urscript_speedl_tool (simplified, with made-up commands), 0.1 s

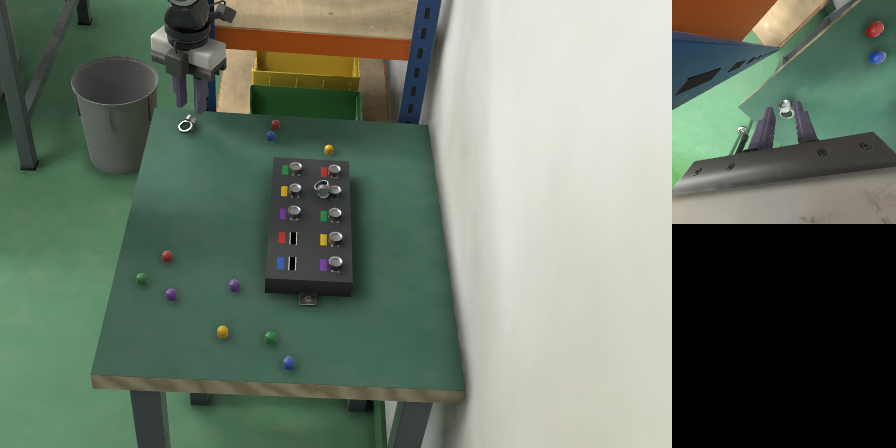R -170 857 1166, 0 100 0, 90 0 -43, 26. Camera 1701, 6 69 72, 100 -8 0

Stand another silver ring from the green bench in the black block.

speedl(in_tool([0.000, 0.000, 0.020, 0.00, 0.00, 0.00]), a=5)
rq_move(194)
